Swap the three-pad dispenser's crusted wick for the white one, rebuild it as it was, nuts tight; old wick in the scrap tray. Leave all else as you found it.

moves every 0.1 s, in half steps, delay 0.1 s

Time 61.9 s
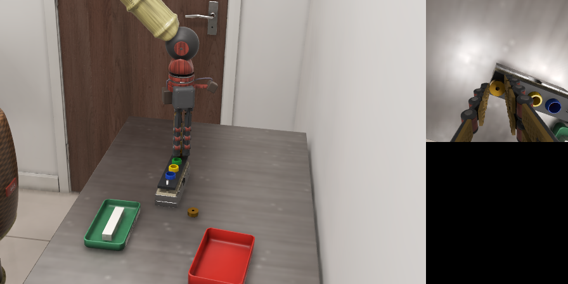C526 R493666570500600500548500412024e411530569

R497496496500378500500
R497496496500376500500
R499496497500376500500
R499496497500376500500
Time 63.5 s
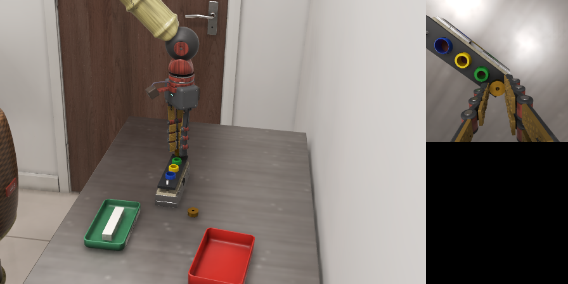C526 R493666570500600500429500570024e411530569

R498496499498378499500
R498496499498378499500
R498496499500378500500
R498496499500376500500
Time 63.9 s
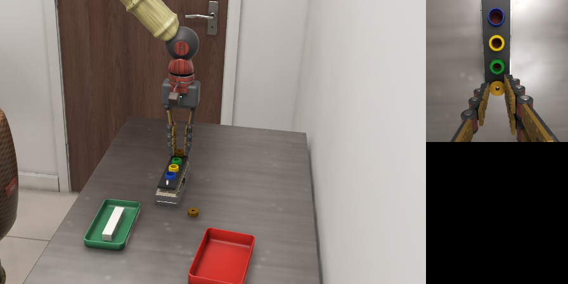C526 R493666570500600500401500490024e411530569

R498496499500376500500
R496496498498378499500
R496496498498378499500
R496496498500384500510
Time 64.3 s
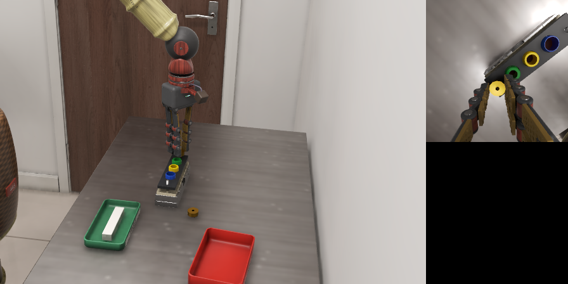C526 R493666570500600500454500411024e411530569

R496496498499426502508
R496496498500472500500
hold
R496496498500500500500
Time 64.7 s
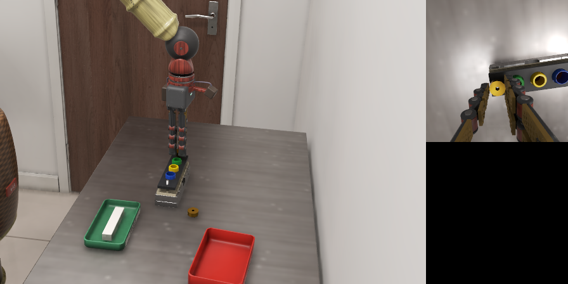C526 R493666570500600500475500403032e410530569

hold
hold
hold
R499498497500550500500
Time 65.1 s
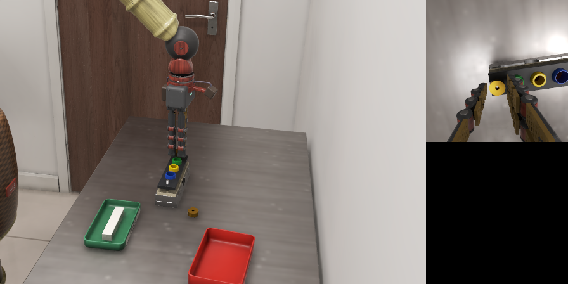C526 R493666570500600500472500404033e411530569

R499498497500598500500
R498496499500620500500
R498496499501622498500
R498496499501624498500
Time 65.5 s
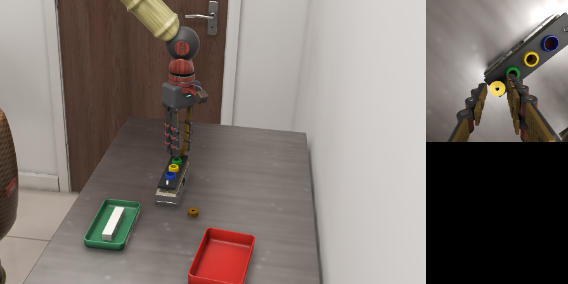C526 R493666570500600500414500448033e411530569

R497498496500624500500
R497496496500622500500
R496496498500622500500
R496496498500622500500
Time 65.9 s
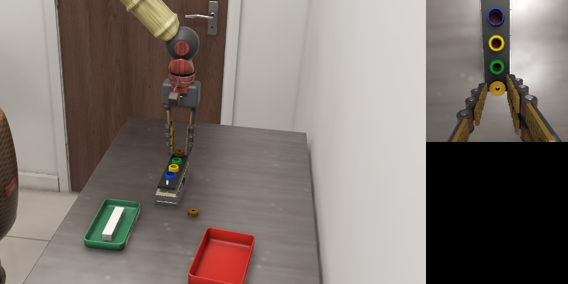C526 R493666570500600500406500534033e411530569

R498498499500622500500
R499498497501622498500
R498498499501624498500
R496496498503624499500
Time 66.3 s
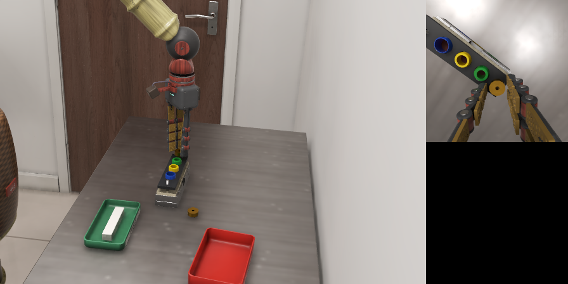C526 R493666570500600500467500594033e411530569

R496496498503622499500
R496496498500622500500
R496496498500622500500
R498496499500624500500
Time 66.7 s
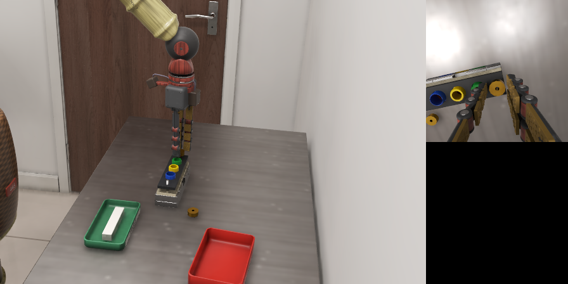C526 R493666570500600500561500579033e411530569

R498498499503624499500
R498498499503622499500
R496496498500622500500
R496496498500622500500
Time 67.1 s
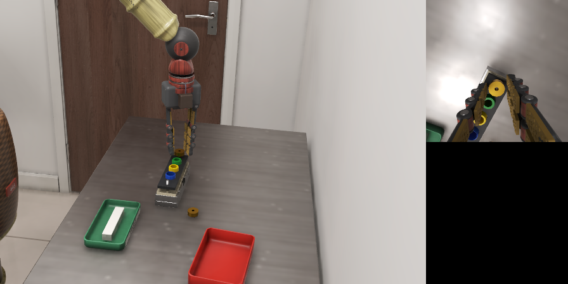C526 R493666570500600500600500502033e411530569

R498496499500622500500
R498498499501622498500
R498496499501624498500
R496498498501624498500
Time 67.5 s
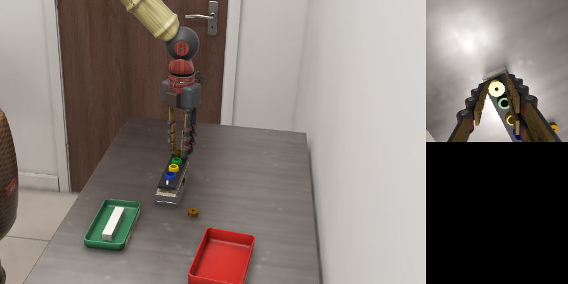C526 R493666570500600500573500432033e411530569

R496496498500614500488
R498496499500572500500
R498496499500528500500
hold
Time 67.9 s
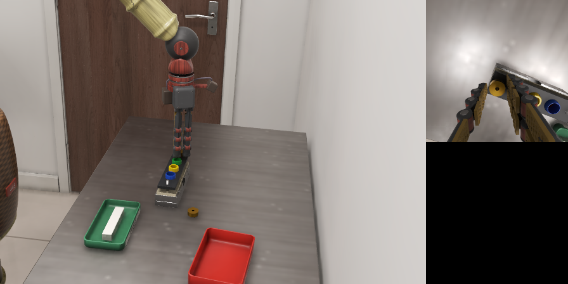C526 R493666570500600500527500404032e411530569

hold
hold
hold
hold
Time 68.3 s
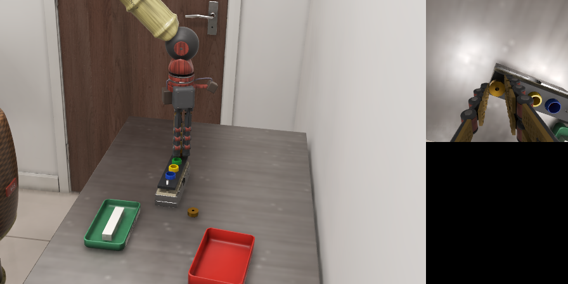C526 R493666570500600500527500404024e411530569

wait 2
R496496498500452500500
R496496498500402500500
R496496498500378500500
R496496498500378500500
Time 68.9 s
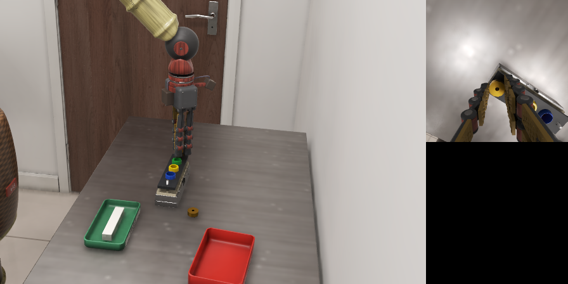C526 R493666570500600500574500432024e410530569

R497496496500378500500
R499496497500378500500
R499496497500376500500
R499496497500376500500
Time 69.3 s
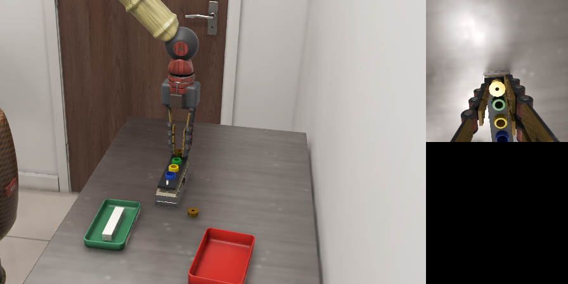C526 R493666570500600500600500503024e411530569

R499496497498378499500
R499496497498378499500
R499496497498376499500
R499496497500376500500
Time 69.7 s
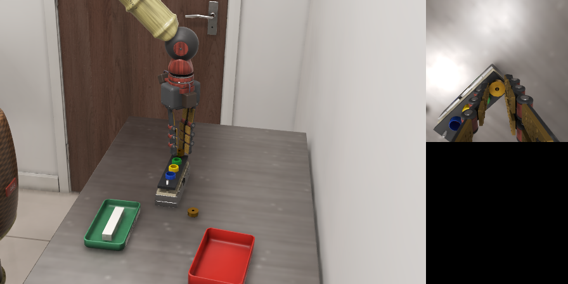C526 R493666570500600500561500579024e411530569

R499496497500378500500
R499496497498378499500
R498496499498376499500
R500496500498376499500
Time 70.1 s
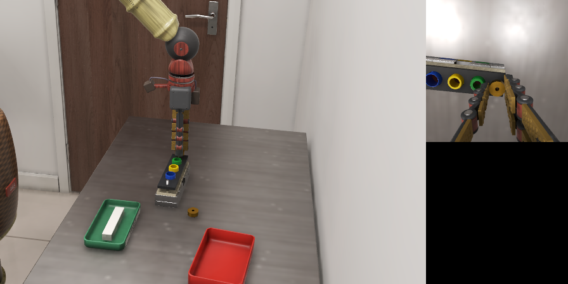C526 R493666570500600500477500597024e411530569

R500496500498378499500
R500496500498378499500
R498496499500376500500
R498496499500376500500
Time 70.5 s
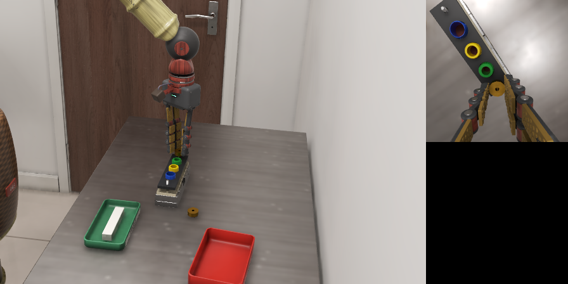C526 R493666570499600500406500533024e411530569

R498496499500378500500
R498496499500378500500
R498496499500376500500
R498496499500376500500
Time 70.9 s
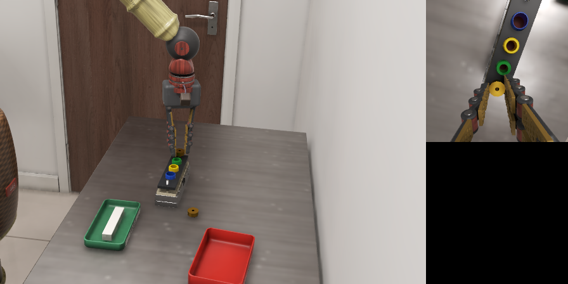C526 R493666570500600500415500448024e411530569

R498496499500378500500
R498496499500386500510
R498496499500426500508
hold
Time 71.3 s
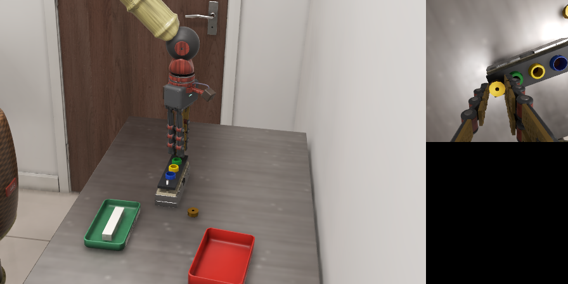C526 R493666570499600500473500404024e411530569

R498496499501496498500
hold
hold
R496496498500500500500
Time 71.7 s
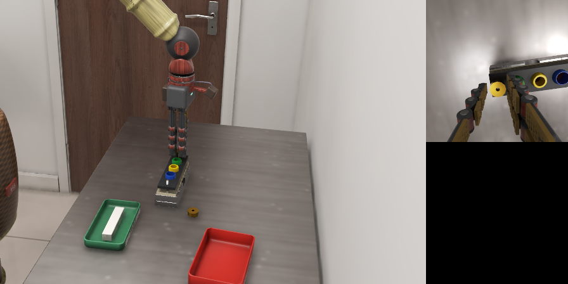C526 R493666570500600500475500403033e411530569

R496498498
hold
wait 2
R496496498500546500500
R496496498500592500500
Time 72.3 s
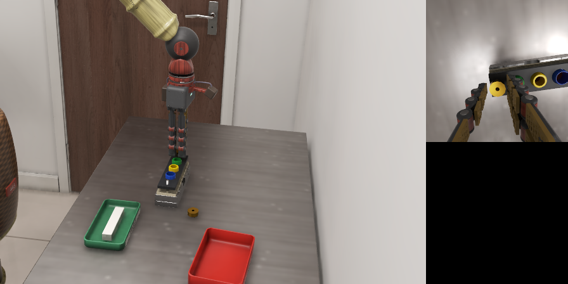C526 R493666570500600500473500404032e411530569

R498496499500612500500
R499496497500612500500
R499496497500614500500
R497498496501614498500
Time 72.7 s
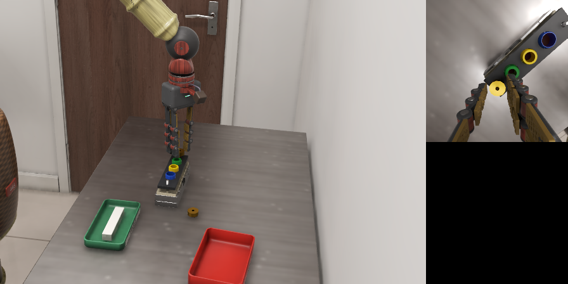C526 R493666570500600500408500462032e411530569

R496498498501614498500
R496496498500614500500
R498496499502614501500
R498496499500612500500
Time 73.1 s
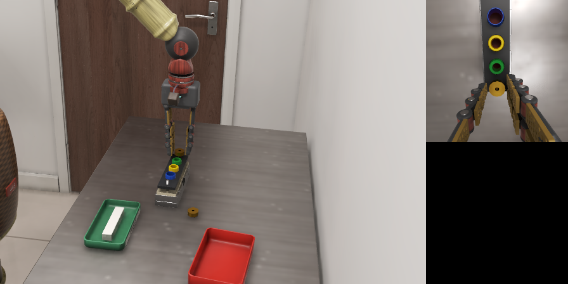C526 R493666570500600500405500532032e411530569

R497498496500612500500
R498496499501614498500
R496496498501614498500
R496496498502614501500
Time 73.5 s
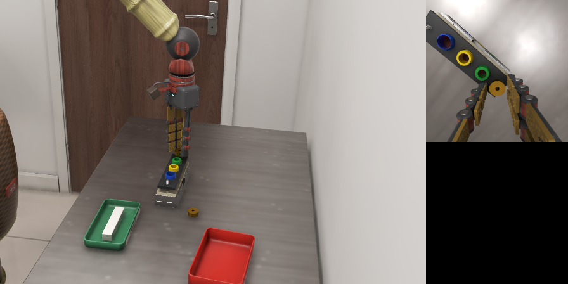C526 R493666570500600500459500591032e410530569

R496498498502614501500
R499498497500614500500
R498496499500612500500
R498496499501612498500
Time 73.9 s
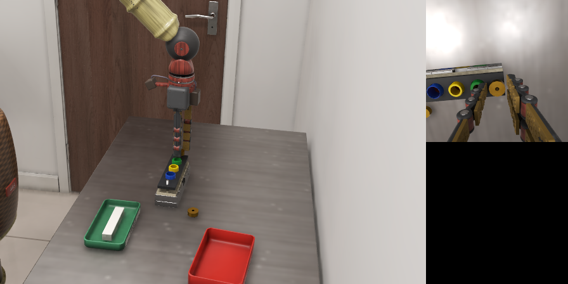C526 R493666570499600500548500588032e411530569

R496496498501614498500
R496498498500614500500
R498496499502614501500
R498496499503606499488
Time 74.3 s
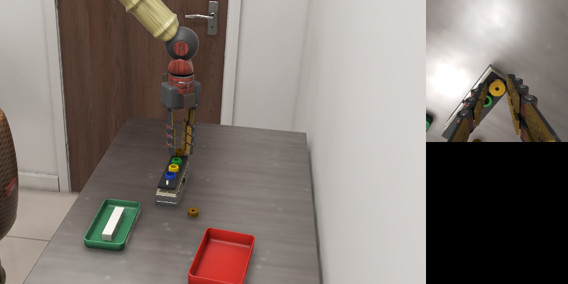C526 R493666570500600500594500534033e411531569

R498496499501568498500
R496496498500526500500
hold
R498498499500500500500
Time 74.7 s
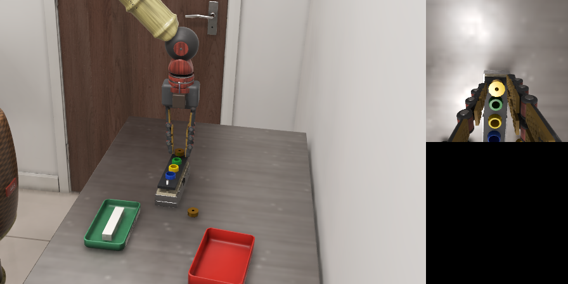C526 R493666570500600500600500494029e411530569

hold
R499498497
hold
hold
hold
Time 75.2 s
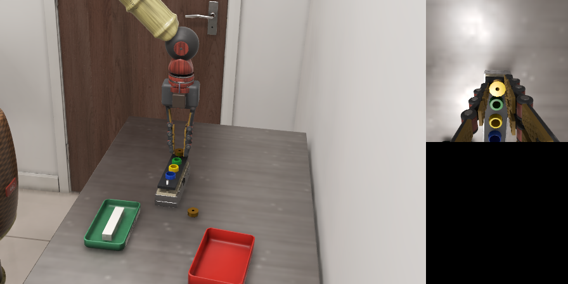C526 R493666570500600500600500494024e411530569

R499498497500454500500
R499498497500408500500
R499498497500388500500
R499498497500386500500
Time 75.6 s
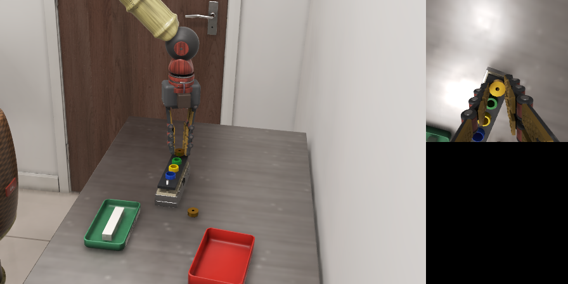C526 R493666570499600500585500553024e411531569

R499498497501384498500
R499498497501384498500
R498498499498386499500
R498498499498386499500
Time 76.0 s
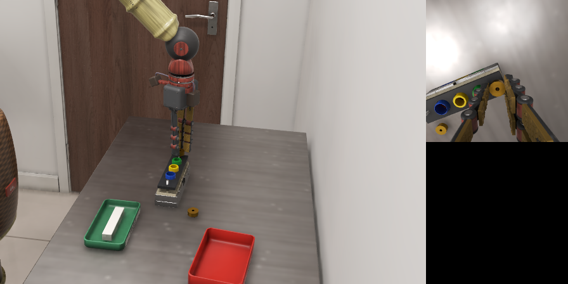C526 R493666570499600500529500596024e411530569

R498498499500386500500
R498498499500386500500
R498498499500386500500
R498498499500386500500
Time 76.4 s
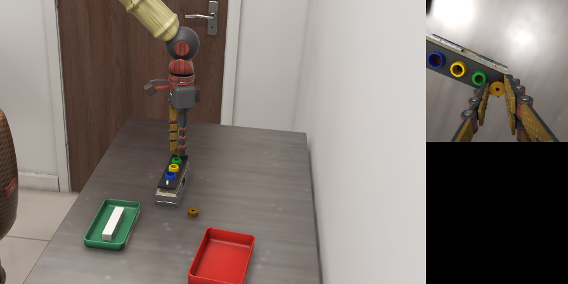C526 R493666570499600500441500581024e411530569

R498498499500386500500
R498498499500388500500
R498498499500388500500
R498498499500386500500
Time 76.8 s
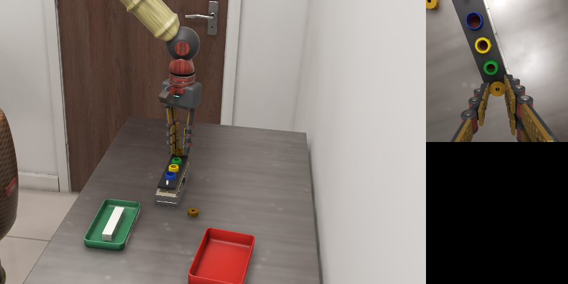C526 R493666570499600500403499522024e411531569

R496498498500386500500
R496496498500386500500
R496496498500386500500
R498496499500386500500
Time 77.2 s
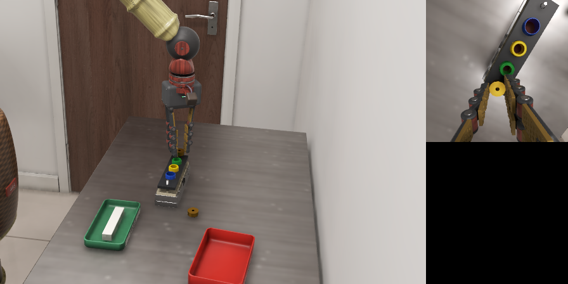C526 R493666570499600500424499435024e411531569

R498496499501388498500
R498496499501394498500
R496494498500432500500
R496492498500474500500
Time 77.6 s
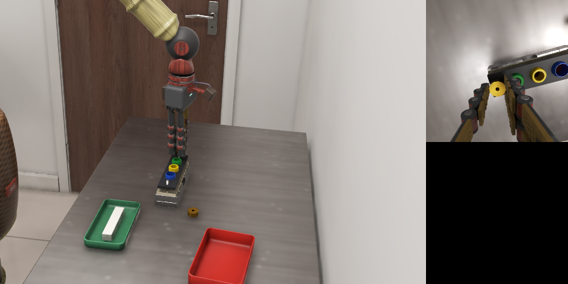C526 R493666570500600500473500404024e410530569

hold
R498492499
hold
hold
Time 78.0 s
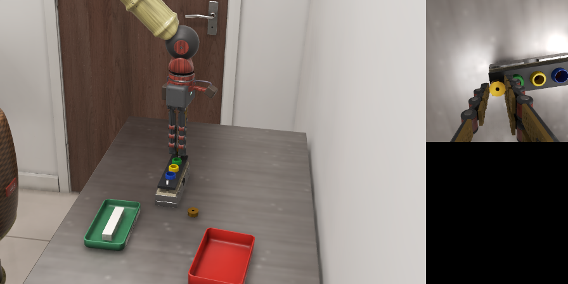C526 R493665570500600500474500403024e410530569

hold
R496490498
R495480497
R491468500500508500500
R486462501500520500500
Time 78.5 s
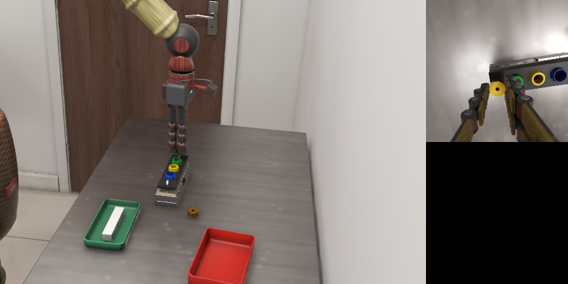C526 R493662570500600500472500404024e408528569

R477464505500540500500
R468468508500558500500
R460480510500576500500
R458488511500590500500
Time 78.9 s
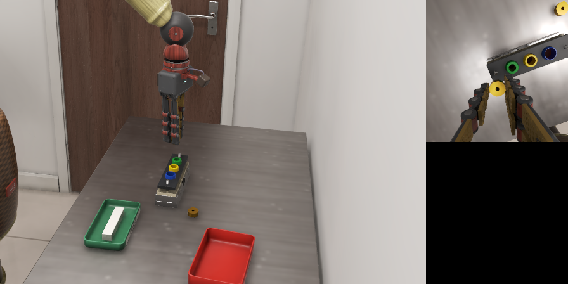C526 R488656572500600500444500417024e402523570

R456500510502596501500
R458510511502592501500
R463526510500580500500
R466542509500566500500
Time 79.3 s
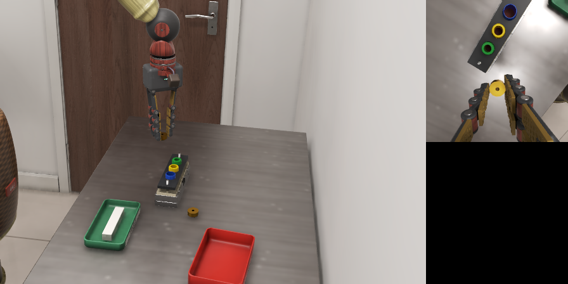C526 R479658575500600500405500469024e398521571

R477560505502544501500
R485572503502526501500
R491574500
R496564500
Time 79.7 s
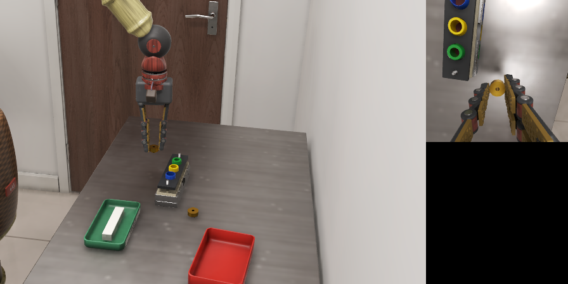C526 R475673576499600500400499498024e404527572

R496546498
R496528498
R496512498
R496504498
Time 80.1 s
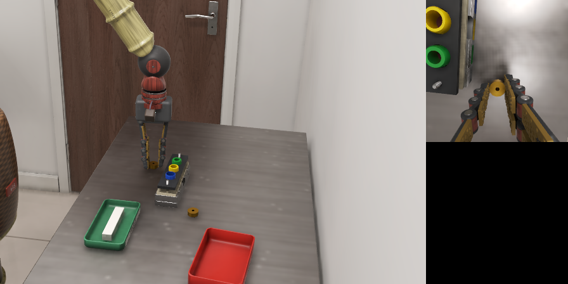C526 R475681576500600500400500498024e407531572

hold
hold
R498498499500502500511
hold
hold
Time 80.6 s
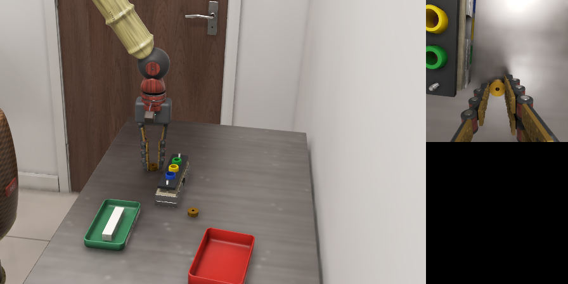C526 R475681576500600500400500499024e408531572

hold
hold
hold
R497496496
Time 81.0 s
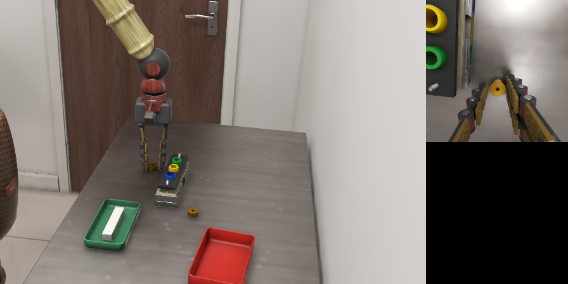C526 R475682576500600500400500499036e408531572

hold
hold
hold
R498486499
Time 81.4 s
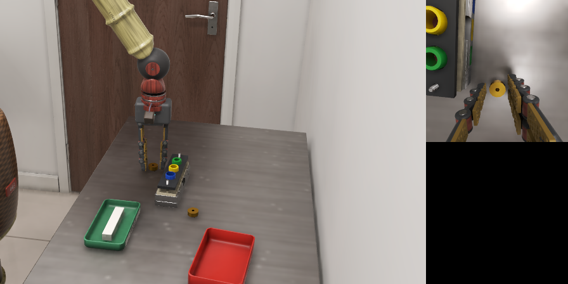C526 R475682576500600500400500499036e408531572

R498472499
R500446496
R504430488500502500526
R514420474500504500500
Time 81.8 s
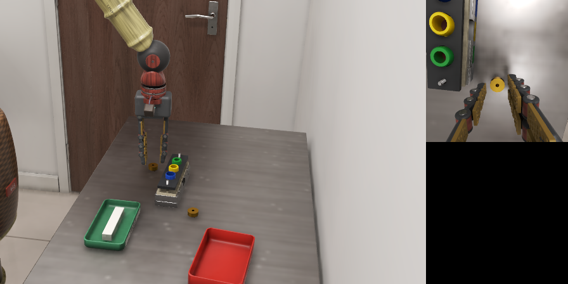C526 R476672575500600500400500499036e403526571

R525428459500508500500
R540448440500510500500
R547470425500514500500
R546490423500516500500
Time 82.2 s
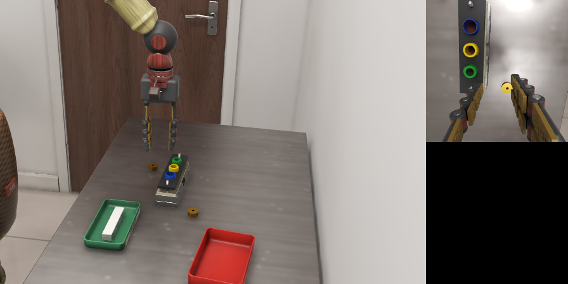C526 R483662564500600500400500506054e402524566

R543498430500514500500
R529502450498510499500
R518500467498506499500
R506498485
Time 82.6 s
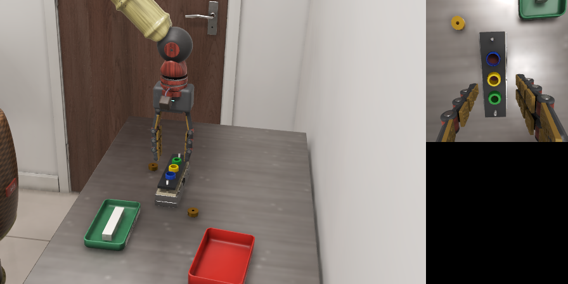C526 R490662553499600500401499514062e407528561

hold
hold
hold
hold
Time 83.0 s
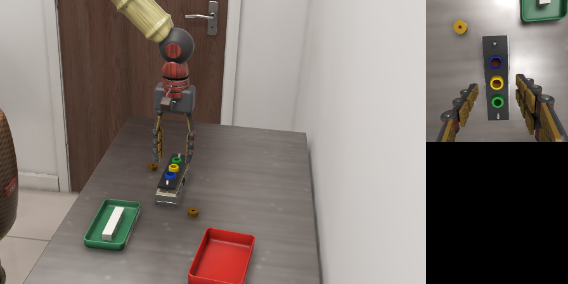C526 R491662552500600500401500514062e407528561

hold
R498508499
R498522499
R498538499
R498544499
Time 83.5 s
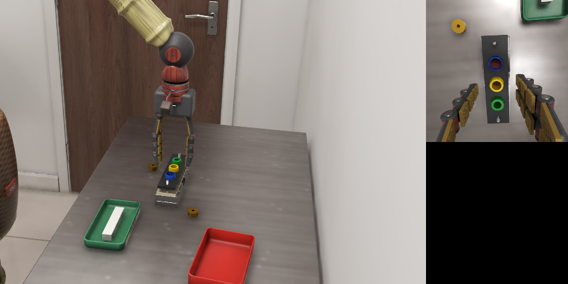C526 R491667552500600500401500514062e410530560

R498540499
R498530499
R496520500
R496512500
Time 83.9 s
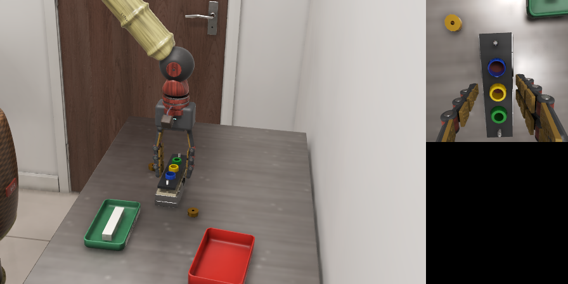C526 R491675552499600500401499514062e413534560

hold
hold
R498496499501500498480
hold
hold
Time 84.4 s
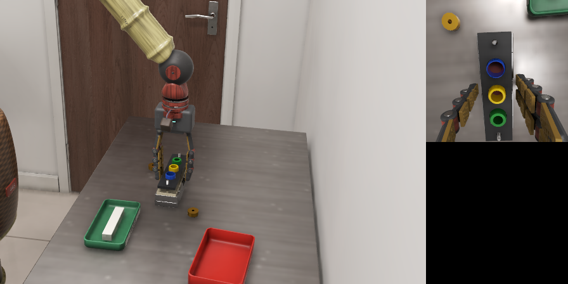C526 R491675552500600500401500514062e413534560

hold
hold
hold
hold
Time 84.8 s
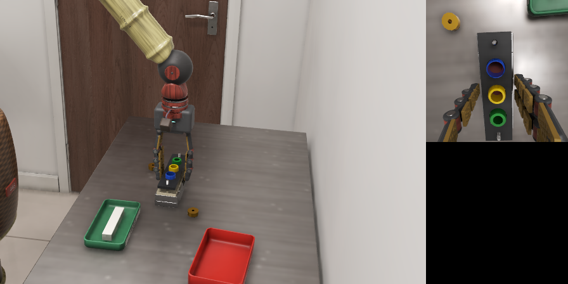C526 R491675552500600500401500514050e413534560

hold
hold
hold
hold
